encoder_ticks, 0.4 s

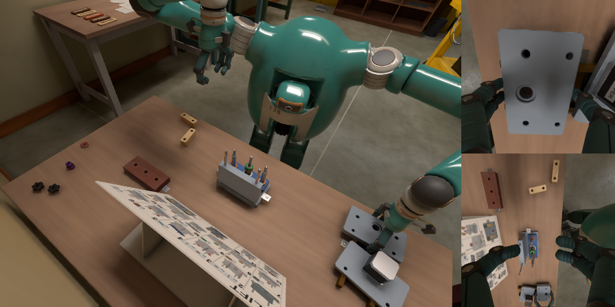R joints 108 82 -54 121 -55 107 86, 316 -225 338, 0 0 -100, -97 22 0, 50, tips 0 -34 131, 12 33 132, -12 33 132. L joints 73 82 -74 105 -90 73 26, 437 357 35, 0 0 -100, 97 -25 0, 100, tips 0 59 145, 12 -58 147, -12 -58 146. Torso joints 473. Base. Camera 851 4 682, -63 -19 -75, -34 94 6
3279,2978,1432,3430,1422,3271,3022,50,0,-34,131,12,33,132,-12,33,132,2881,2983,1206,3245,1023,2881,2340,100,0,59,145,12,-58,147,-12,-58,146,473,0,0,2048

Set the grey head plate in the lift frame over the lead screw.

3279,2978,1432,3430,1422,3271,3022,50,0,-34,131,12,33,132,-12,33,132,2881,2983,1206,3245,1023,2881,2340,81,0,39,146,12,-43,148,-12,-41,147,473,0,0,2048
